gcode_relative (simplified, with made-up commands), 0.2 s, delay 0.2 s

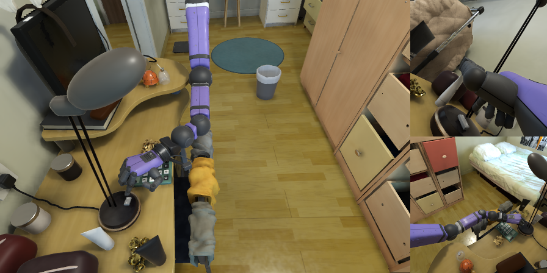R 714 -206 816, 53 -55 -65, 46 -45 76, 0, tips 62 56 51, 18 51 120, 6 36 87, -9 32 79, -20 33 72. Base. Camera 1018 61 1395, -66 -5 -75, -1 100 -6

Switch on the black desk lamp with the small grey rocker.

G91 G1 X5.7 Y-2.2 Z-12.5
